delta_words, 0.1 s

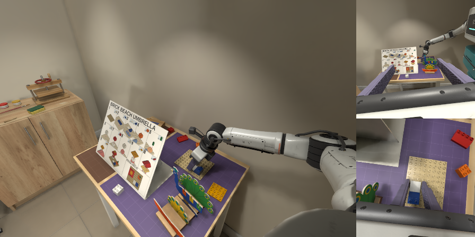R 70 590 520, -28 93 24, 66 0 75, 37. L -402 241 -7, 59 16 79, 80 -4 -59, 128. Base. Head -37 32. Camera 619, 0 53 85, 100 0 0

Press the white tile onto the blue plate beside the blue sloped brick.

R right 0 tipaway 0 open 10 L right 0 B500500500
